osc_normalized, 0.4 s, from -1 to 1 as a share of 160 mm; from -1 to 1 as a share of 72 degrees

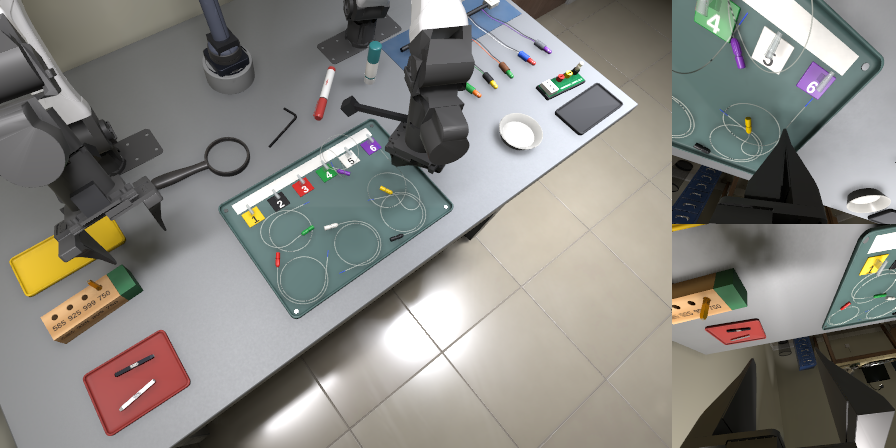R 310 -308 138, 63 7 -77, -7 100 3, 75. L 375 135 34, 12 4 -99, -35 94 0, 0. Camera 638 -242 700, -30 29 -91, 59 80 6

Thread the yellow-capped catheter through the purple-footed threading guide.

[0.000, 0.000, 0.000, 0.000, 0.000, 0.000, -1.00, -0.011, -0.002, -0.010, 0.000, 0.003, 0.006, 1.00]
